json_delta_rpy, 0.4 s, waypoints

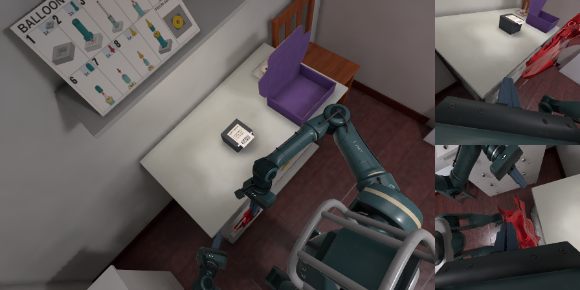R 354 12 250, -11 50 -86, 99 -1 -13, 2. L 418 168 114, 45 -72 -53, -85 -52 0, 0. Base. Camera 162 118 1247, 43 -19 -88, -71 -67 -20

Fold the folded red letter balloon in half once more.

{"right": {"position": {"x": 24.2, "y": -0.3, "z": -3.9}, "rotation": {"roll": 0.1, "pitch": -0.5, "yaw": 0.0}, "grip": 0.00}, "left": {"position": {"x": 0.0, "y": 0.0, "z": -0.1}}, "base": {"forward": 0.1, "left": 0.0, "turn_left": 0.0}}
